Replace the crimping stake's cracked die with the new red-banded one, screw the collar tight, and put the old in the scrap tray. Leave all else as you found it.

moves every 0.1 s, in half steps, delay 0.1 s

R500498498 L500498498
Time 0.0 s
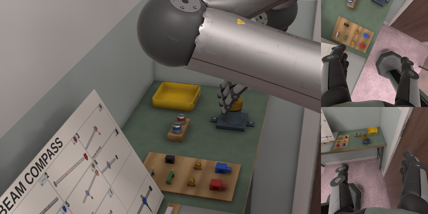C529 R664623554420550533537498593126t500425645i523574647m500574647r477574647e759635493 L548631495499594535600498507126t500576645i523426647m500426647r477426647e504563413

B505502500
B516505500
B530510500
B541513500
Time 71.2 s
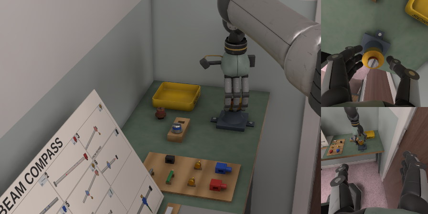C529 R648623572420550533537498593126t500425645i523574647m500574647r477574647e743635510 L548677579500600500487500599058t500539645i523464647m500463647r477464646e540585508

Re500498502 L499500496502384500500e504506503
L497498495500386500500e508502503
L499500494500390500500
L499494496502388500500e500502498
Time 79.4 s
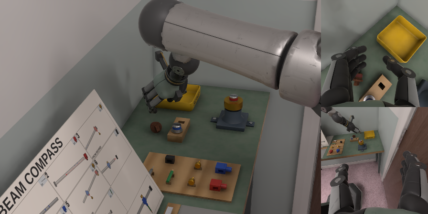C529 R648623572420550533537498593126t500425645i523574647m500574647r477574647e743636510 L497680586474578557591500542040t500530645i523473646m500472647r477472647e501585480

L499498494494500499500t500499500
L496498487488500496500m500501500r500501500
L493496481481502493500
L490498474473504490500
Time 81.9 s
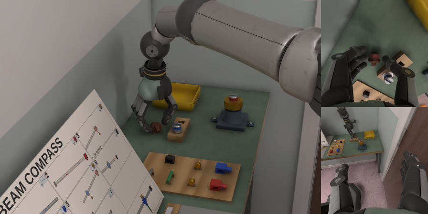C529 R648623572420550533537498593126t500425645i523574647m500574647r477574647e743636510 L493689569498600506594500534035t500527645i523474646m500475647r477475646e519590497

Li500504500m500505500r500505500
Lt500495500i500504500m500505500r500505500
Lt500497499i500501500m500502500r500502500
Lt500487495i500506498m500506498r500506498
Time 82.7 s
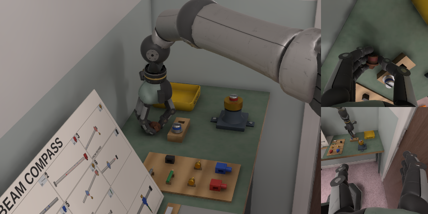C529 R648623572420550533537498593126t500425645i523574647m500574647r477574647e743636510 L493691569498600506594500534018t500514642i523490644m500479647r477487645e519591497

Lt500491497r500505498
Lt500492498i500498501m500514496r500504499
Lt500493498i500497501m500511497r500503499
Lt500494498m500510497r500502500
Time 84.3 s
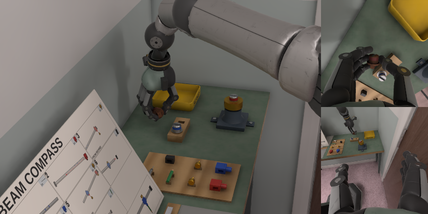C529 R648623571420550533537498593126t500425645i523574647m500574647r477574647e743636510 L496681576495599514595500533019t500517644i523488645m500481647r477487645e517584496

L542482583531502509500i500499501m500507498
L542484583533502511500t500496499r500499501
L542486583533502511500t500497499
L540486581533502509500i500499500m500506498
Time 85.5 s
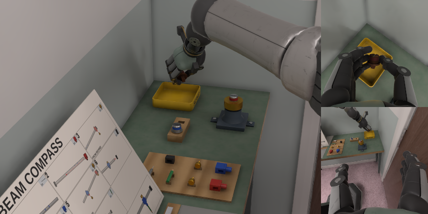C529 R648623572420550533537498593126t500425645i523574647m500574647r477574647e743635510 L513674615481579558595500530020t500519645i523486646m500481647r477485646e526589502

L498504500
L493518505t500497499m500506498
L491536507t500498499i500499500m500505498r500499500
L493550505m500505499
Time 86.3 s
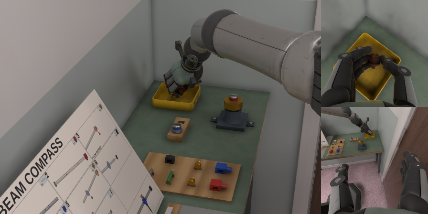C529 R648623572420550533537498593126t500425645i523574647m500574647r477574647e743635510 L511687617481579559595500530020t500519645i523485646m500481647r477485646e532600504

Lt500501500i500501500m500499500
Li500499500m500499500r500499500
Lt500501500m500499500r500498500
Lt500501500i500498500m500498500
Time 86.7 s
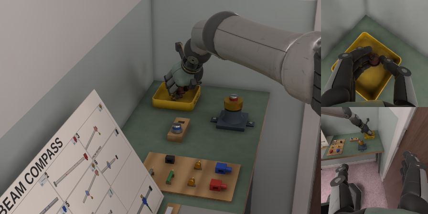C529 R648623572420550533537498593126t500425645i523574647m500574647r477574647e743636510 L512687617481579559595500530023t500520645i523485646m500480647r477485646e532601504

Lt500505500i500494500m500495500r500494500
Lt500508500i500490500m500493500r500490500
Li500490500
Lr500493500
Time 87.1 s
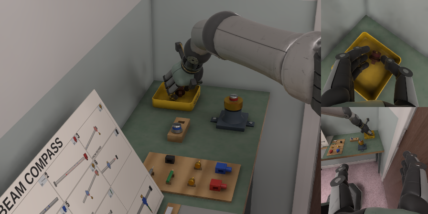C529 R648623572420550533537498593126t500425645i523574647m500574647r477574647e743636510 L512687617481579559595500530033t500525645i523478646m500475647r477478646e532601504

Lm500499499
L499486496
L499472496
L499448494t500504499i500496500m500497500r500497500
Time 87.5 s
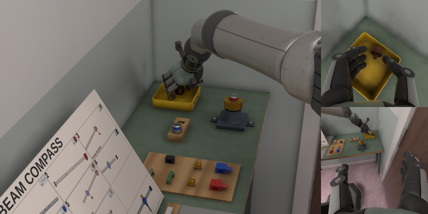C529 R648623572420550533537498593126t500425645i523574647m500574647r477574647e743636510 L511685617481579559595500531038t500528645i523474646m500473646r477473646e532600504

L502428490t500507499i500493500m500493500r500493500
L503414478498500500500t500510499i500490500m500490500r500490500
L510410461494500499500t500512500i500489500m500489500r500489500
L514412448492500497500t500512500i500488500m500488500r500488500
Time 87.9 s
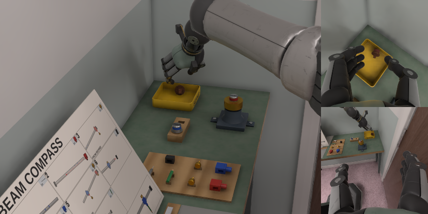C529 R648623572420550533537498593126t500425645i523574647m500574647r477574647e743636510 L512670614481579558595500531052t500535645i523466646m500466646r477466646e526589502

L516416436492500497500t500513500i500488500m500488500r500488500
L516426434492500497500t500513500i500488500m500488500r500488500
L518432438492500497500t500513500i500488500m500488500r500488500
L514448450t500513500i500488500m500488500r500488500
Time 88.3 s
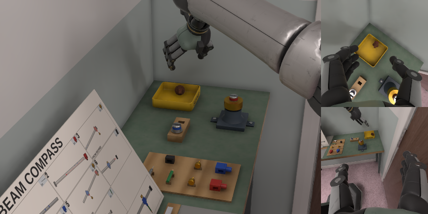C529 R648623572420550533537498593126t500425645i523574647m500574647r477574647e743636510 L516653602483582555595500530079t500549645i523452647m500452646r477452647e516572493

L510464463494500499500t500513500i500488500m500488500r500488500
L503480478t500512500i500488500m500488500r500488500
Lt500512500i500489500m500489500r500489500
Lt500510501i500488500m500488500r500488500
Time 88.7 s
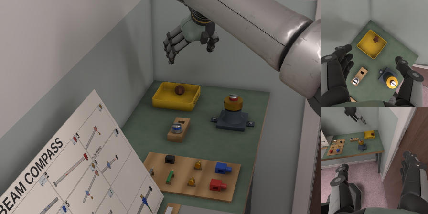C529 R648623572420550533537498593126t500425645i523574647m500574647r477574647e743636510 L518646596483584552595501530108t500563645i523438647m500437647r477438647e513565488

Lt500512500i500493501m500493501r500493501
L501498496t500508500i500494500m500494500r500494500
L501498496
hold
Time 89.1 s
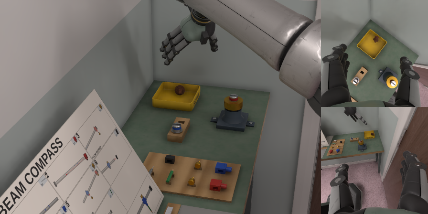C529 R648623572420550533537498593126t500425645i523574647m500574647r477574647e743635510 L518646596483584552595500530126t500575645i523427647m500427647r477427647e513565488

hold
hold
hold
hold
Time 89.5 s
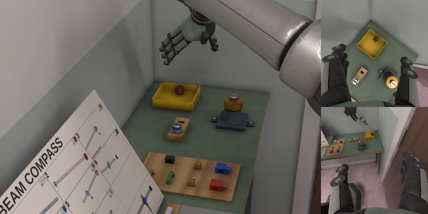C529 R648623572420550533537498593126t500425645i523574647m500574647r477574647e743635510 L518646596483584552595500530126t500576645i523426647m500426647r477426647e513565488

hold
hold
hold
hold
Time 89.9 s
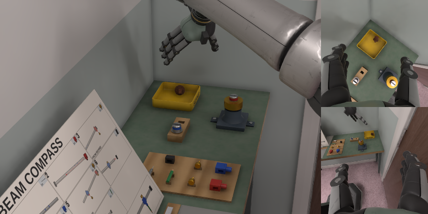C529 R648623572420550533537498593126t500425645i523574647m500574647r477574647e743636510 L518646596483584552595500530126t500576645i523426647m500426647r477426647e513565488

done
